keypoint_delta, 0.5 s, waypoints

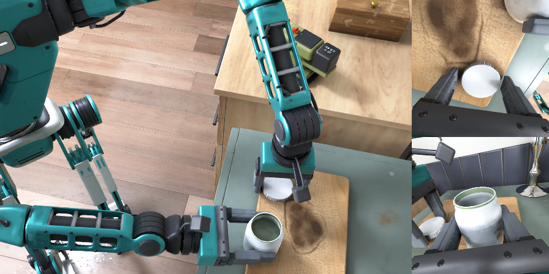R 116 723 285, 99 14 3, 4 0 -100, 65. L 158 757 408, 1 100 0, -100 1 7, 76. Camera 791, 1 82 57, 100 -1 0

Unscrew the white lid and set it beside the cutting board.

R500500500501499485500499516 L499452496481499501517501501
